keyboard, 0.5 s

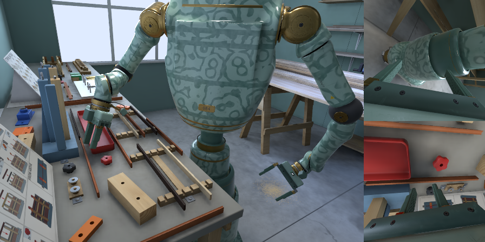R -302 389 684, -26 91 -33, 72 -5 -69, 40. L 411 629 787, -78 62 -3, -48 -58 66, 110. Base. Camera 1258, 2 39 92, 100 -4 0

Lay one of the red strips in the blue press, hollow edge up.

R> d70 r9 s85 i10 q1 l12
